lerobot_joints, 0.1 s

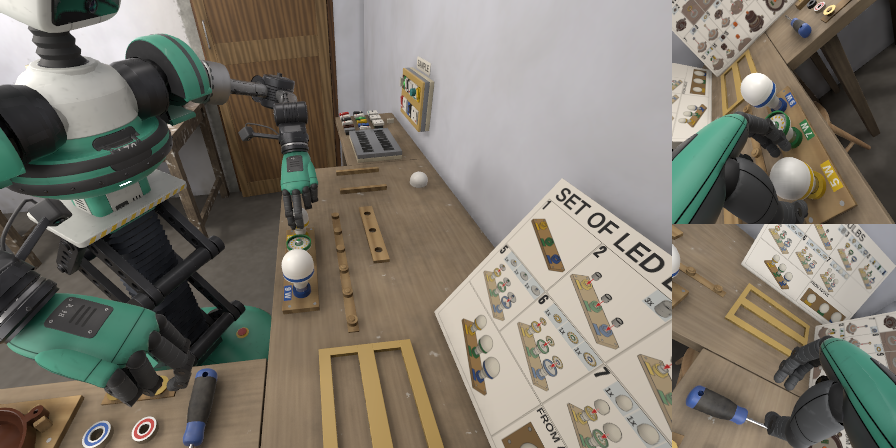R joints 32 43 -1 115 57 -92 -3, 506 -276 956, 1 0 -100, 89 45 1, 32, tips 15 23 124, 24 71 125, 6 70 125, -10 40 66, -22 39 59. L joints 47 68 -46 129 75 -60 -5, 414 145 884, 2 2 -100, -54 84 1, 56, tips 14 -11 124, 23 -82 125, 6 -83 125, -10 -42 59, -22 -40 53. Torso joints 224. Base. Camera 797 -351 1297, -40 71 -58, 89 46 -6
{"right_j1.pos": 31.7, "right_j2.pos": 42.8, "right_j3.pos": -1.2, "right_j4.pos": 115.4, "right_j5.pos": 56.8, "right_j6.pos": -91.6, "right_j7.pos": -2.6, "right_grip.pos": 33, "right_thumb_x.pos": 14.9, "right_thumb_y.pos": 23.4, "right_thumb_z.pos": 124.2, "right_index_x.pos": 23.5, "right_index_y.pos": 70.5, "right_index_z.pos": 125.5, "right_middle_x.pos": 6.4, "right_middle_y.pos": 70.3, "right_middle_z.pos": 125.5, "right_ring_x.pos": -9.9, "right_ring_y.pos": 40.2, "right_ring_z.pos": 65.7, "right_little_x.pos": -21.6, "right_little_y.pos": 39.2, "right_little_z.pos": 59.5, "left_j1.pos": 46.7, "left_j2.pos": 67.6, "left_j3.pos": -46.0, "left_j4.pos": 129.1, "left_j5.pos": 74.7, "left_j6.pos": -60.0, "left_j7.pos": -5.0, "left_grip.pos": 59, "left_thumb_x.pos": 14.5, "left_thumb_y.pos": -10.9, "left_thumb_z.pos": 124.1, "left_index_x.pos": 23.4, "left_index_y.pos": -81.8, "left_index_z.pos": 125.2, "left_middle_x.pos": 6.3, "left_middle_y.pos": -82.8, "left_middle_z.pos": 124.7, "left_ring_x.pos": -10.0, "left_ring_y.pos": -41.6, "left_ring_z.pos": 59.3, "left_little_x.pos": -22.0, "left_little_y.pos": -40.4, "left_little_z.pos": 53.4, "t1.pos": 224.3, "forward.pos": 0.0, "left.pos": 0.0, "turn_left.pos": 0.0}

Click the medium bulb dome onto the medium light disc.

{"right_j1.pos": 31.6, "right_j2.pos": 42.8, "right_j3.pos": -1.2, "right_j4.pos": 115.3, "right_j5.pos": 56.7, "right_j6.pos": -91.6, "right_j7.pos": -2.6, "right_grip.pos": 34, "right_thumb_x.pos": 15.0, "right_thumb_y.pos": 23.2, "right_thumb_z.pos": 124.2, "right_index_x.pos": 23.5, "right_index_y.pos": 70.6, "right_index_z.pos": 125.0, "right_middle_x.pos": 6.4, "right_middle_y.pos": 70.2, "right_middle_z.pos": 125.5, "right_ring_x.pos": -9.9, "right_ring_y.pos": 40.2, "right_ring_z.pos": 65.7, "right_little_x.pos": -21.4, "right_little_y.pos": 39.3, "right_little_z.pos": 59.5, "left_j1.pos": 46.9, "left_j2.pos": 67.6, "left_j3.pos": -45.9, "left_j4.pos": 129.2, "left_j5.pos": 74.9, "left_j6.pos": -60.2, "left_j7.pos": -5.0, "left_grip.pos": 59, "left_thumb_x.pos": 14.4, "left_thumb_y.pos": -9.9, "left_thumb_z.pos": 124.1, "left_index_x.pos": 23.4, "left_index_y.pos": -82.8, "left_index_z.pos": 125.2, "left_middle_x.pos": 6.3, "left_middle_y.pos": -82.8, "left_middle_z.pos": 125.7, "left_ring_x.pos": -10.0, "left_ring_y.pos": -40.7, "left_ring_z.pos": 63.9, "left_little_x.pos": -21.0, "left_little_y.pos": -39.6, "left_little_z.pos": 57.1, "t1.pos": 224.4, "forward.pos": 0.0, "left.pos": 0.0, "turn_left.pos": 0.0}
